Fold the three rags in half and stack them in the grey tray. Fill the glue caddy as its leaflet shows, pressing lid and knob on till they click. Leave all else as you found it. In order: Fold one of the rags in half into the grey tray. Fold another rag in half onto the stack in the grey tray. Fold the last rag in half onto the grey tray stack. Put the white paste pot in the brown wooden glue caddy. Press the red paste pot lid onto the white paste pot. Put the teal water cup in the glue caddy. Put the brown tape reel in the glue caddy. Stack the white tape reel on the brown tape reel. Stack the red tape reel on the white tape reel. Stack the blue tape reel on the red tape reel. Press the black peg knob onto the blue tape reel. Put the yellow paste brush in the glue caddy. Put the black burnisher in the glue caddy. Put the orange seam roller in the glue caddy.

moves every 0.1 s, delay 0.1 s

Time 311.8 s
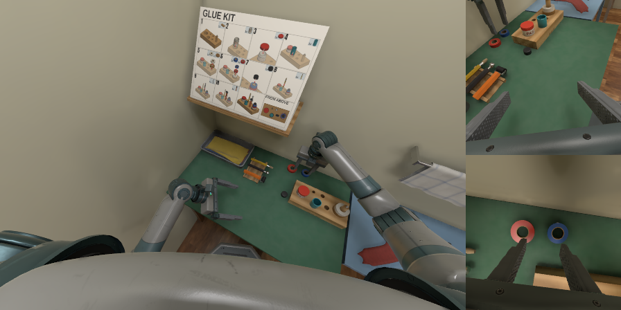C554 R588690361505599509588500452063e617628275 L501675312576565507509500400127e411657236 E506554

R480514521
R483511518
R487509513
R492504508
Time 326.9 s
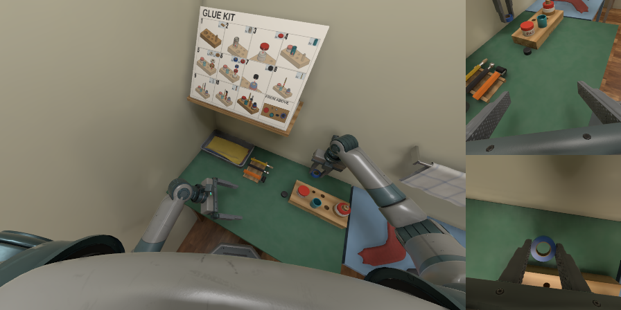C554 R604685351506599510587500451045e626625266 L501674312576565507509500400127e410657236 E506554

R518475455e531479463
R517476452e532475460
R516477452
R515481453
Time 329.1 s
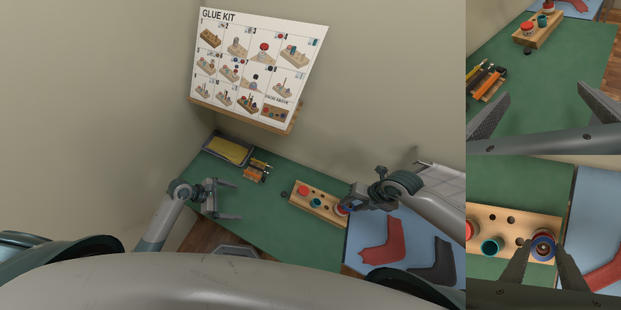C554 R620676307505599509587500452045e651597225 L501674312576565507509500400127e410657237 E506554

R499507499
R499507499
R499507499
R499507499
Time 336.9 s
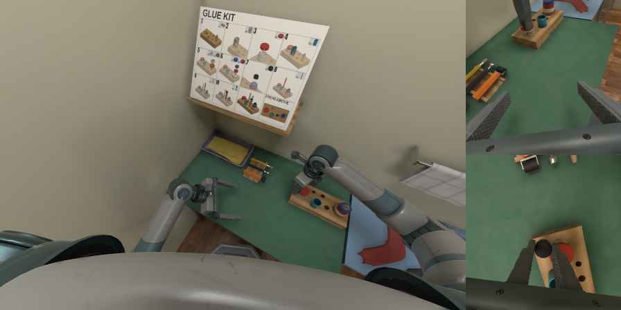C554 R571678326500600500582500557031e628622266 L501674312576565507509500400127e411657236 E506554

R544489481500518500500
R544489480500517499500
R543490481500518499500
R542492482500517499500
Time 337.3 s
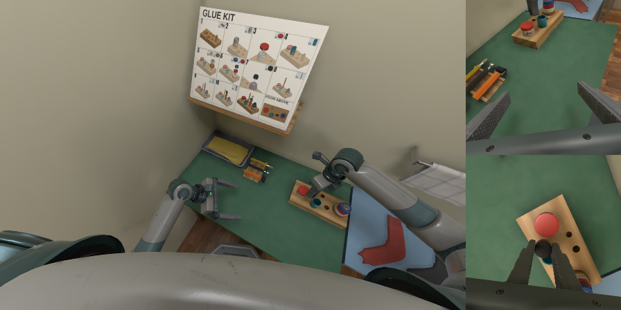C554 R586675320500600500592500538031e637615255 L501674312576565507509500400127e410657237 E506554

R541493483500516500500
R540495484500515500500
R539496485500515500500
R539497486500515500500
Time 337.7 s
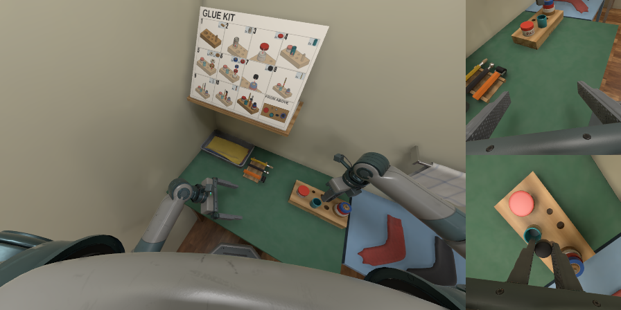C554 R598673315500600500598500522031e646606244 L501674312576565507509500400127e410657237 E506554

R538497486500515499500e515474475
R536498487500514499500
R533499488500512499500
R525501491500509500500
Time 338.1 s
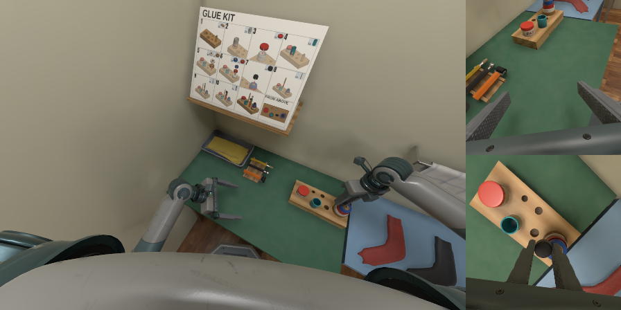C554 R613673310500600500600500502031e651597235 L501674312576565507509500400127e410657237 E506554

R517503493
R509505495
R505504497
hold
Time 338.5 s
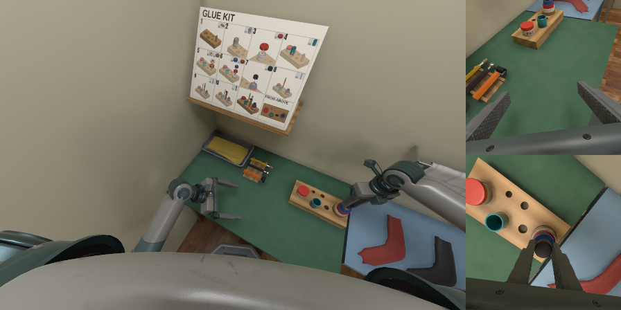C554 R619674308500600500600500496031e654591232 L501675312576565507509500400127e410657237 E506554

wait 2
R499500499
hold
R499501499
R499502499
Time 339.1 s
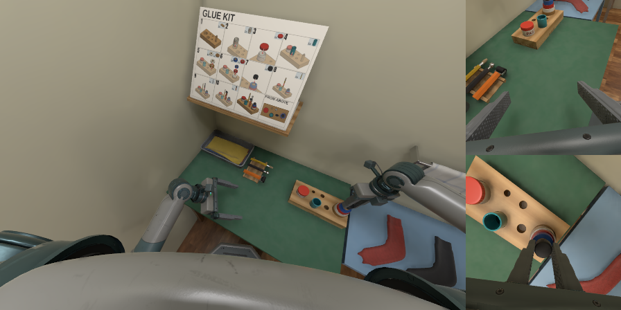C554 R620675307500600500600500497031e654591231 L501675312576565507509500400127e410657237 E506554

R499502499
R499502499
R499502499
R499503499
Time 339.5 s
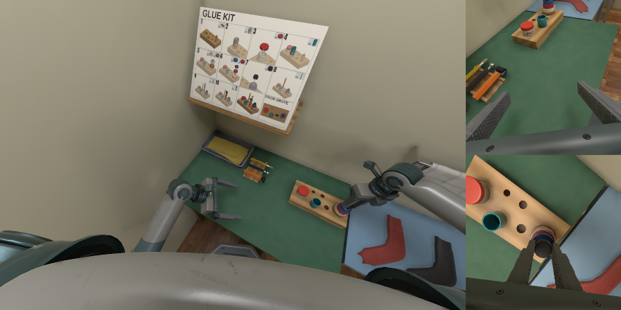C554 R620676307500600500600500497031e654592231 L501675312576565507509500400127e410657237 E506554

R499503499
R499502499
R499502499
R499502499
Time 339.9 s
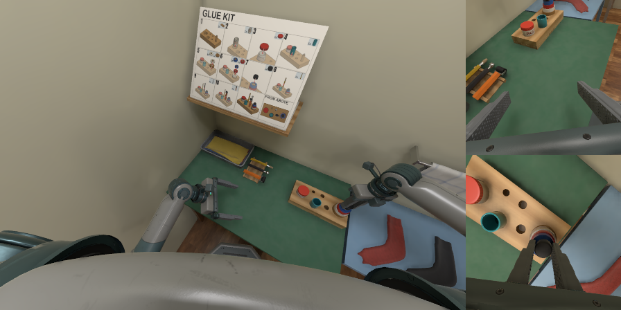C554 R620677307500600500600500497031e653592231 L501675312576565507509500400127e410657237 E506554

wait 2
R499503499
R499504499
R499505499
R499507499
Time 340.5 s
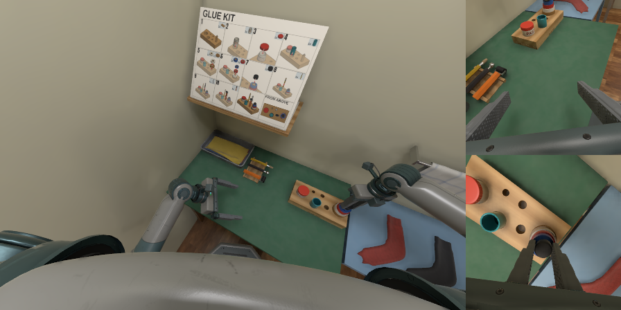C554 R620677308500600500600500497031e653593231 L501675312576565507509500400127e411657237 E506554

R499508499
R499509499
R499511498
R499511499
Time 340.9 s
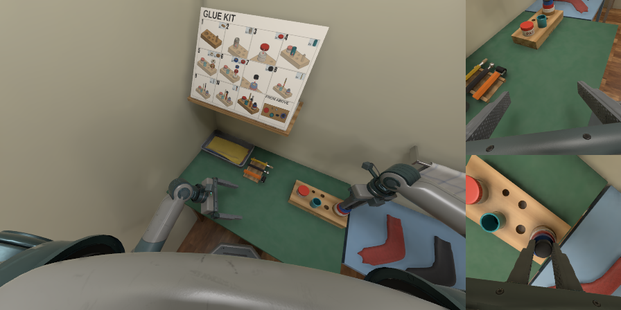C554 R620678308500600500600500497031e653593232 L501675313576565507509500400127e411657237 E506554

R499512499
R499514499
R499515498
R499516498
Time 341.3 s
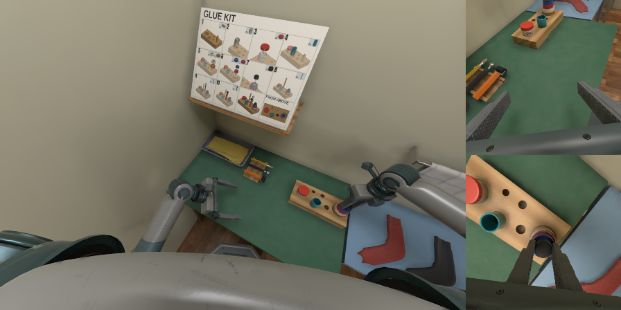C554 R621678308500600500600500497031e654594232 L501675313576565507509500400127e411657238 E506554

R499517498
R499517498
hold
hold
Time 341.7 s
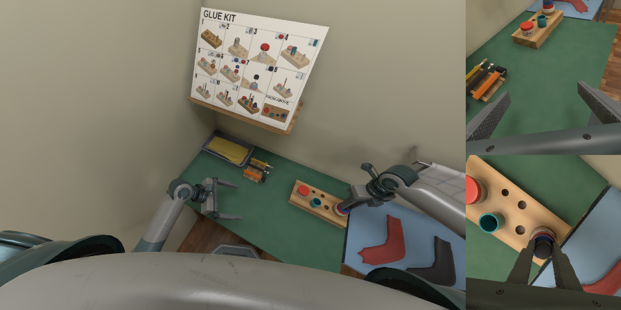C554 R621679308500600501600500497031e653594232 L501675313576565507509500400127e411657238 E506554

R499512498
R499510498
R499507498
R499504498
R499502499
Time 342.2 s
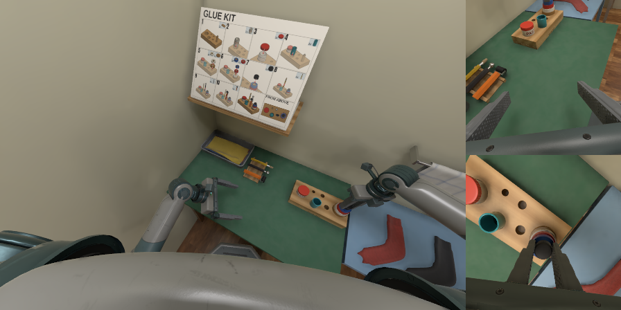C554 R620679308500600501600500497031e653594232 L501675313576565507509500400127e411657237 E506554

R499499499
hold
hold
hold
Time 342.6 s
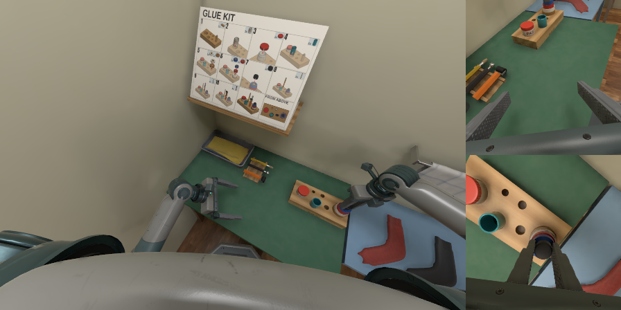C554 R620679308500600501600500497031e653593231 L501674312576565507509500400127e410657237 E506554

R499498499
R499497499
R499496499
hold
R499495499
hold
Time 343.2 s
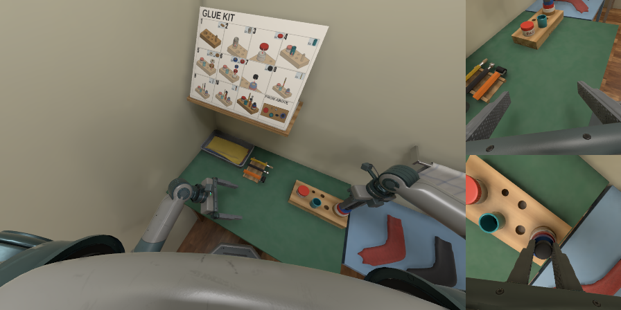C554 R619679307500600500600500497031e653593231 L501674312576565507509500400127e410657237 E506554

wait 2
R499497499
hold
R499498499
R499498499
R499499499
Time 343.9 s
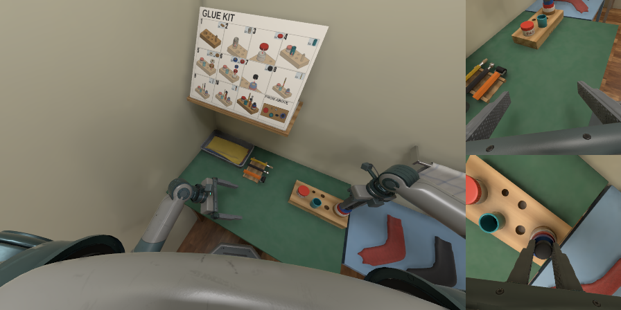C554 R620678307500600500600500497031e653593231 L500674312576565507509500400127e410657236 E506554

R499499499
hold
hold
R498499499500500500511
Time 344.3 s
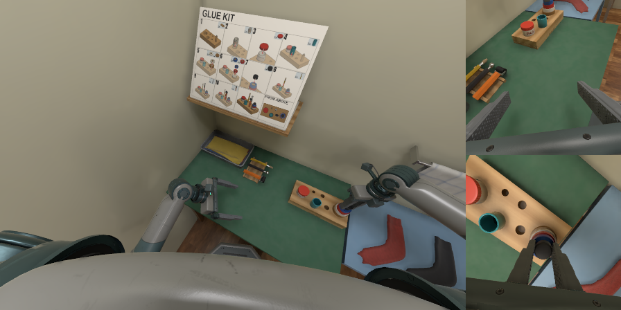C554 R620679307500600500600500497031e653593231 L501674312576565507509500400127e410657237 E506554

hold
hold
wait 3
R499495499
R499490499
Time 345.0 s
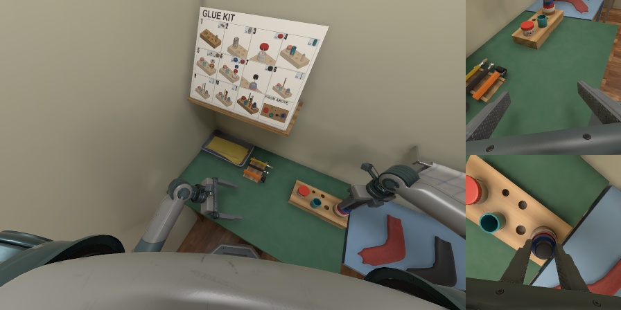C554 R620679307500600500600500497042e653593231 L501675312576565507509500400127e410657237 E506554

R499483500
R496480502501499500500
R487483510503495501500
R477488519505491502496
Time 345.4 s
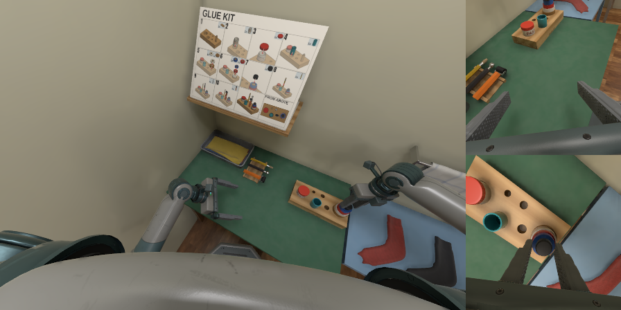C554 R619675307500600501600500497042e654591231 L501675312576565507509500400127e410657237 E506554

R466495527508486503500
R460500533509483503500
R455503536511481503497
R454503538511481503494
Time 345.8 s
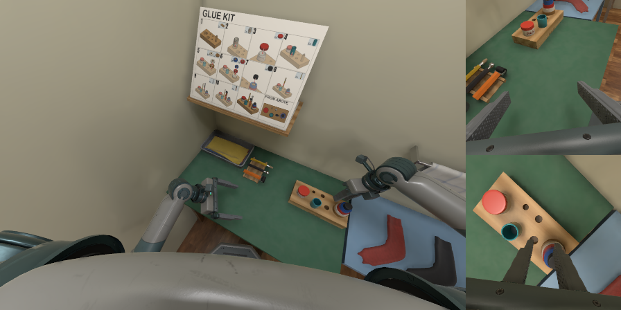C554 R612672314497600507600502508038e651597235 L501675312576565507509500400127e410657237 E506554

R454502537511481503500
R454502537511481504500
R454502537512481504500
R453502537512481504496
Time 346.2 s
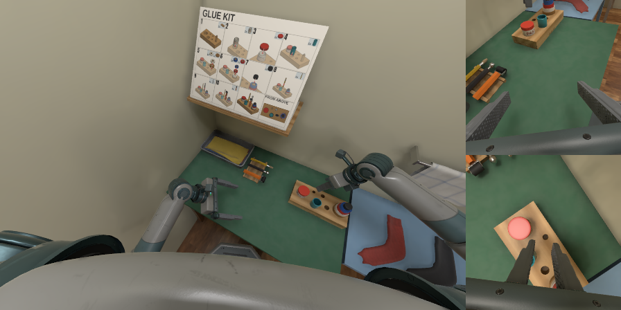C554 R595673329490598519594503534032e645608243 L501675312576565507509500400127e410657237 E506554

R454503536511481503500
R454504536511482504500
R455507536509483505500
R457510536508483506500
